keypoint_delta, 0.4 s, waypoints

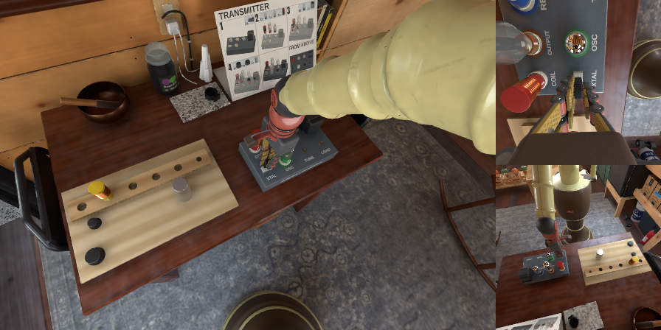R 121 606 316, 0 100 -1, 48 -1 -88, 12. Camera 707, 9 89 44, 100 -10 0

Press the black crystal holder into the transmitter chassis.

R500511500506500490495500510
